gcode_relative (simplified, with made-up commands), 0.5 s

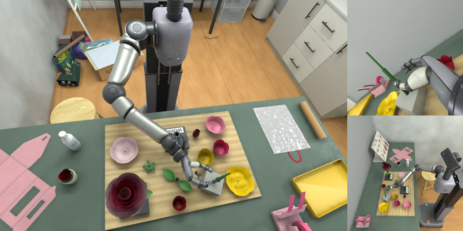R 677 37 1059, 41 91 0, 91 -41 0, 31, tips 13 18 105, 20 61 106, 5 61 105, -9 34 55. Base. Camera 761 -179 1713, -47 18 -86, 18 98 10

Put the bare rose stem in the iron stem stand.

G91 G1 X10.3 Y25.9 Z2.2 A0.0 B0.0 C0.0 S31.3
